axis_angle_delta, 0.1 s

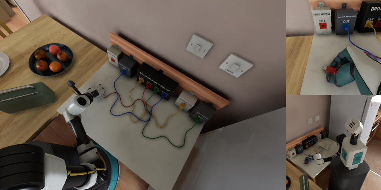R 395 -364 15, 59 7 -81, 12 -99 0, 16, tips 15 24 124, 15 66 126, 6 44 74, -10 40 66, -22 39 59. Base. Camera -53 -416 787, 34 -23 -91, -43 -90 7

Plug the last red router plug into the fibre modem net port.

position: 0.0 0.0 0.0; gripper: 0.8; thumb: 0.0 0.5 0.0; index: 0.0 -0.7 0.0; middle: 0.0 -0.1 -0.1; ring: 0.0 0.0 -0.1; little: 0.0 0.0 -0.1
base: 0.0 0.0 0.0
